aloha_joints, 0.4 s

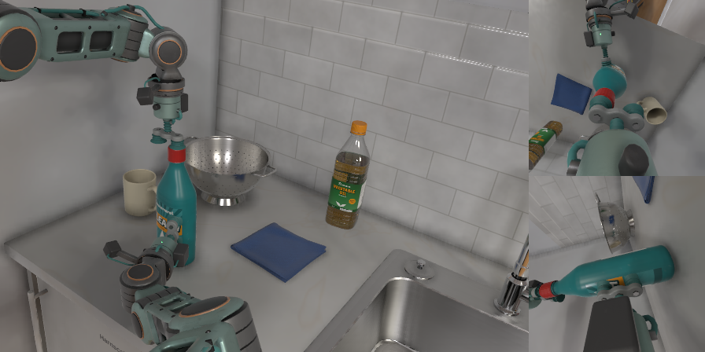R joints 71 -13 56 52 -31 44 2, 682 212 1011, 89 46 -1, 0 -2 -100, 0. L joints 118 3 -12 43 -43 -72 38, 711 261 1181, -1 -5 -100, -9 100 -5, 0. Torso joints 786. Camera 56 -394 1592, 75 48 -45, 58 -81 9
[2.063, 0.046, -0.217, 0.750, -0.752, -1.253, 0.668, 0.00, 1.240, -0.233, 0.986, 0.910, -0.548, 0.774, 0.035, 0.00, 0.786]

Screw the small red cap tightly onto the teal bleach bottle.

[1.900, 0.096, -0.098, 0.421, -0.883, -1.456, 0.117, 0.00, 1.239, -0.235, 0.980, 0.904, -0.557, 0.771, 0.036, 0.00, 0.786]
